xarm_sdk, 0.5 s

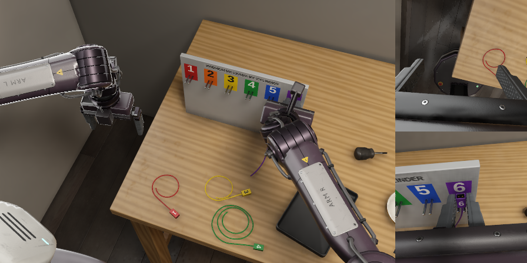R 626 -392 214, 81 -16 -57, -19 -98 1, 15. L 511 30 199, 0 0 -100, 0 -100 0, 110. Camera -23 -295 1116, 51 12 -85, 16 -99 -4
right.set_servo_cartesian([626.0, -391.7, 213.9, 179.1, -55.2, -10.2])
right.set_gripper_position(118)
left.set_servo_cartesian([510.9, 30.0, 198.9, -179.9, 0.1, 0.0])
left.set_gripper_position(850)

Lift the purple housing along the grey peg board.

right.set_servo_cartesian([625.8, -391.0, 214.7, 179.5, -55.1, -10.5])
right.set_gripper_position(307)
left.set_servo_cartesian([510.9, 29.9, 198.9, -180.0, 0.0, 0.0])
